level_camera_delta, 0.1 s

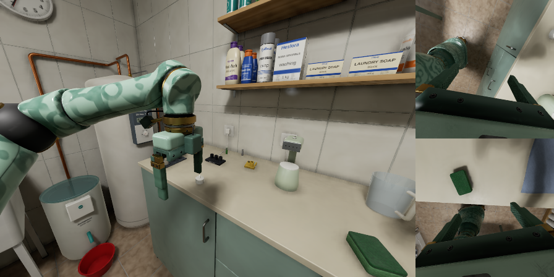R 491 183 172, 0 100 0, 93 0 -38, 110. L -59 186 291, 0 100 1, 53 0 85, 110. Base. Head 22 16. Camera 408, 0 28 96, 100 0 0

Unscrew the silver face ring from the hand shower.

R500500501 L500500501500500500500 B508518496
